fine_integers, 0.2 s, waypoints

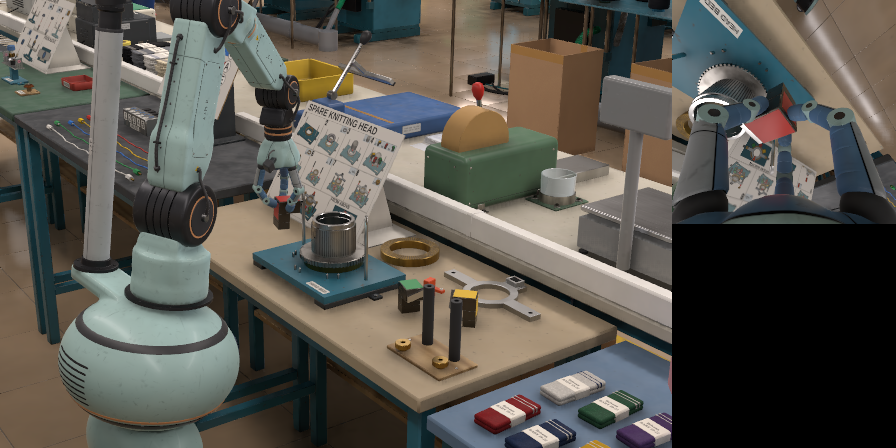R 309 156 180, 1 2 -100, -21 98 1, 30, tips 0 -28 146, 10 7 140, -24 15 146. Base. Camera -891 -1615 937, 57 74 -35, 79 -61 0
30895,15566,17967,-3319,31160,247,2990,0,-2834,14586,1044,697,14032,-2362,1497,14566,0,0,0

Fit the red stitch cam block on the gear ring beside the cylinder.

31439,11944,15334,-6467,30677,59,1488,0,-702,13582,245,298,13533,-230,-967,12963,-22,-36,1
